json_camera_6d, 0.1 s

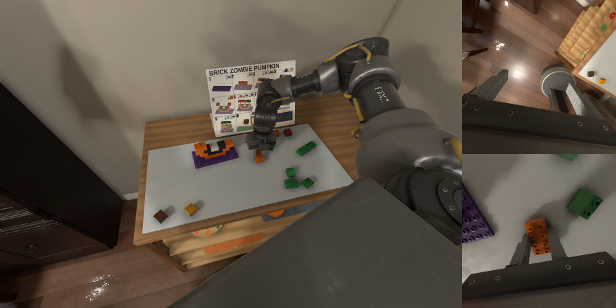R 117 5 772, 0 64 77, 97 -19 16, 31. L -573 76 254, 0 64 77, 87 -38 32, 110. Base. Head -30 50. Camera 619, 0 -64 -77
{"right": {"position": [0.117, 0.005, 0.772], "rotation": [-0.245, -0.742, 0.624, 0.969, -0.186, 0.159], "gripper": 0.031}, "left": {"position": [-0.573, 0.076, 0.254], "rotation": [-0.501, -0.663, 0.557, 0.865, -0.384, 0.322], "gripper": 0.110}, "base": [0.000, 0.000, 0.000], "head": [-0.524, 0.873]}

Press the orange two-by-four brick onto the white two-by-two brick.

{"right": {"position": [0.117, 0.004, 0.771], "rotation": [-0.245, -0.742, 0.624, 0.969, -0.186, 0.160], "gripper": 0.000}, "left": {"position": [-0.573, 0.076, 0.255], "rotation": [-0.501, -0.663, 0.556, 0.865, -0.384, 0.322], "gripper": 0.110}, "base": [0.000, 0.000, 0.000], "head": [-0.523, 0.873]}
